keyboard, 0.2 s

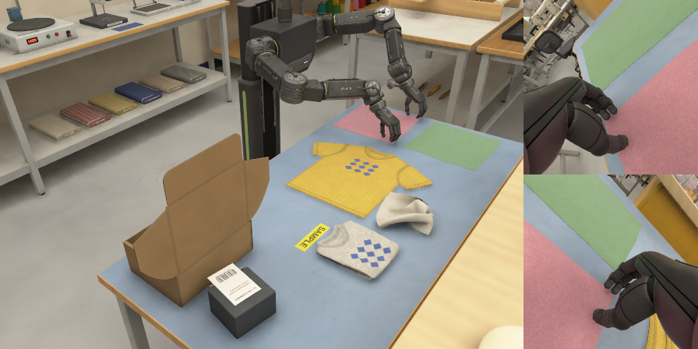R 458 864 1566, 0 100 0, 76 0 -65, 31, tips 13 18 105, 18 61 105, 3 61 105, -10 62 102, -23 63 92. L 601 863 1747, 0 100 0, -76 0 64, 31, tips 12 -18 105, 18 -61 105, 3 -61 105, -10 -62 102, -23 -63 92. Base. Camera 882, -2 55 84, 100 4 0

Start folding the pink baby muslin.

R> f3 L> f2
